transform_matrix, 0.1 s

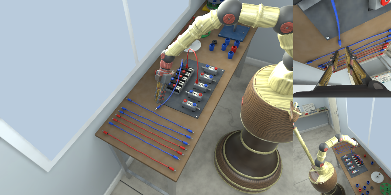R 707 140 932, 13 51 -85, -81 54 20, 23. Base. Camera 404 933 2012, 27 -57 -78, -95 -30 -11
matrix: -0.567 -0.813 0.132 0.707 -0.662 0.545 0.514 0.140 -0.490 0.204 -0.847 0.932; gripper: 0.023
base: 0.000 0.000 0.000

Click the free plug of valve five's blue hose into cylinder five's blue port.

matrix: -0.568 -0.813 0.130 0.704 -0.662 0.545 0.515 0.139 -0.489 0.206 -0.847 0.908
